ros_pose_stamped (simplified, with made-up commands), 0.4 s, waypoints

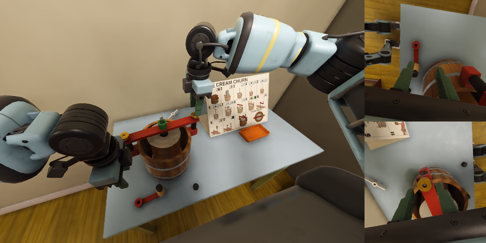R 517 -175 272, 0 0 -100, -100 3 0, 41. L 385 96 183, 0 0 -100, 100 -8 0, 41. Base. Head -18 45. Camera 199 -24 551, 67 -21 -71, -30 -95 0
right_pose: {position: {x: 0.5171, y: -0.1749, z: 0.2721}, orientation: {x: 0.697, y: -0.717, z: 0.001, w: 0.001}}
right_gripper: {position: 0.0410}
left_pose: {position: {x: 0.3848, y: 0.0962, z: 0.1832}, orientation: {x: 0.734, y: 0.680, z: 0.000, w: 0.003}}
left_gripper: {position: 0.0412}
base: {forward: 0.0000, left: 0.0000, turn_left: 0.000}
head: {pan: -0.306, tilt: 0.785}

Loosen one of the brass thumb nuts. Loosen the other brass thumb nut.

right_pose: {position: {x: 0.5172, y: -0.1750, z: 0.2716}, orientation: {x: 0.697, y: -0.717, z: 0.001, w: 0.001}}
left_pose: {position: {x: 0.4145, y: 0.0918, z: 0.2305}, orientation: {x: 0.942, y: 0.336, z: 0.001, w: 0.001}}
